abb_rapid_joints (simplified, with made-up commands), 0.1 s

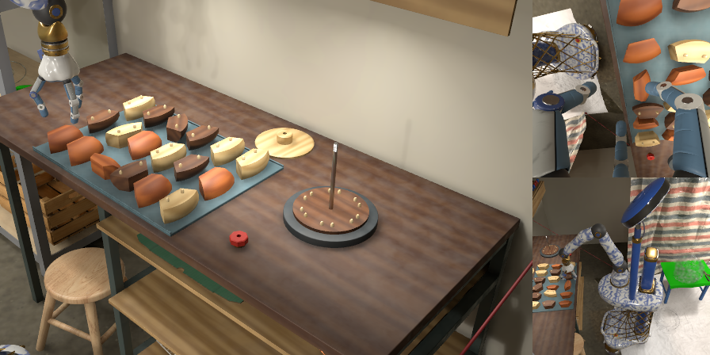R joints -11 18 -3 115 1 48 31, 459 70 183, -2 -1 -100, 92 -40 -1, 79, tips 0 -48 147, 41 23 147, -41 24 147. Torso joints 578. Base. Camera 110 -1393 918, 45 71 -54, 85 -53 1
MoveAbsJ [-11.2,18.0,-2.7,114.7,1.0,48.0,31.4], v10, fine, tool0;
g_MoveTo 78.7;
Set_thumb [0.0,-47.9,146.7];
Set_index [40.8,23.5,147.0];
Set_middle [-40.8,23.5,146.9];
Set_torso [578.3];
Set_base [0.0,0.0,0.0];

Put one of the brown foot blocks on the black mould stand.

MoveAbsJ [-18.6,26.9,-5.4,105.6,3.4,47.4,55.0], v400, fine, tool0;
g_MoveTo 79.4;
Set_thumb [0.0,-47.8,146.8];
Set_index [41.2,23.6,147.0];
Set_middle [-41.3,23.7,147.0];
